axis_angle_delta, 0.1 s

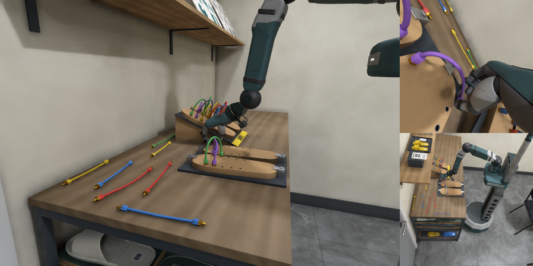R 633 -11 36, 22 -25 -94, 94 31 14, 23, tips 15 28 125, 24 66 125, 6 66 125. Base. Camera 219 822 307, 48 -84 -25, -87 -50 1

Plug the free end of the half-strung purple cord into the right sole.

position: 0.1 -0.2 -0.8; rotation: -0.18 -0.75 -0.64 0.4; gripper: 2.3; thumb: 0.0 0.0 0.0; index: 0.0 0.0 0.0; middle: 0.0 0.0 0.0
base: 0.0 0.0 0.0
